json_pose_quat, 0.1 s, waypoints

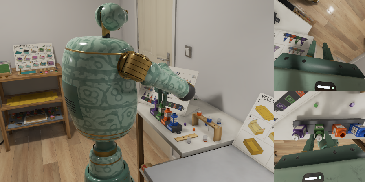R 415 10 107, -1 1 -100, -5 -100 -1, 35. L 420 379 177, 0 -1 -100, -14 99 -1, 24. Base. Camera -541 -1064 691, 55 77 -33, 81 -59 -3
{"right": {"position": [0.415, 0.010, 0.107], "rotation": [0.007, -1.000, 0.027, 0.004], "gripper": 0.035}, "left": {"position": [0.420, 0.379, 0.177], "rotation": [0.001, 0.072, -0.997, 0.006], "gripper": 0.024}, "base": [0.000, 0.000, 0.000]}

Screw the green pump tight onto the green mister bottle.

{"right": {"position": [0.415, 0.011, 0.107], "rotation": [0.008, -0.919, -0.395, 0.001]}, "left": {"rotation": [0.003, 0.067, -0.998, 0.003]}, "base": [0.000, -0.001, 0.000]}
